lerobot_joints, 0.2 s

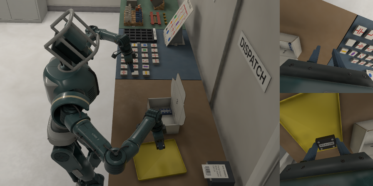R joints 79 56 -82 112 -106 84 -127, 468 -233 994, 21 2 -98, -6 100 1, 59. L joints 66 80 -53 133 -95 93 -129, 366 309 1077, 25 -1 -97, 0 100 0, 40. Torso joints 453. Base. Camera 241 -1133 2125, 10 75 -66, 99 -10 3
{"right_j1.pos": 78.9, "right_j2.pos": 55.5, "right_j3.pos": -82.1, "right_j4.pos": 111.6, "right_j5.pos": -105.6, "right_j6.pos": 83.5, "right_j7.pos": -127.3, "right_grip.pos": 54, "left_j1.pos": 65.8, "left_j2.pos": 79.5, "left_j3.pos": -52.7, "left_j4.pos": 132.9, "left_j5.pos": -95.3, "left_j6.pos": 93.5, "left_j7.pos": -129.1, "left_grip.pos": 36, "t1.pos": 453.1, "forward.pos": 0.0, "left.pos": 0.0, "turn_left.pos": 0.0}

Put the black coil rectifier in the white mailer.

{"right_j1.pos": 82.2, "right_j2.pos": 50.2, "right_j3.pos": -80.5, "right_j4.pos": 110.3, "right_j5.pos": -102.9, "right_j6.pos": 88.4, "right_j7.pos": -123.5, "right_grip.pos": 48, "left_j1.pos": 65.7, "left_j2.pos": 79.6, "left_j3.pos": -52.7, "left_j4.pos": 132.9, "left_j5.pos": -95.3, "left_j6.pos": 93.4, "left_j7.pos": -129.2, "left_grip.pos": 36, "t1.pos": 453.0, "forward.pos": 0.0, "left.pos": 0.1, "turn_left.pos": 0.0}
